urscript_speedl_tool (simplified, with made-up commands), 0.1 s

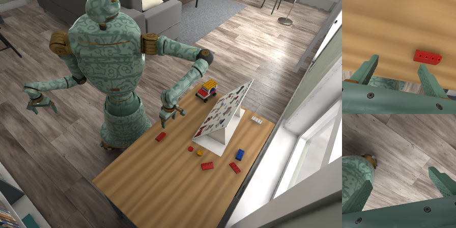R -778 1061 844, 0 100 -1, -99 0 -13, 110. L 39 921 690, 3 100 1, -64 2 -77, 78. Base. Camera 1741, 4 78 63, 100 -6 0

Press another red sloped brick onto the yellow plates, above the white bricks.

right: speedl(in_tool([0.000, 0.000, 0.000, 0.00, 0.00, 0.00]), a=5)
right: rq_move(0)
left: speedl(in_tool([0.000, 0.175, 0.054, 0.01, -0.01, -0.08]), a=5)
left: rq_move(75)
set_base([0.000, 0.000, 0.00])
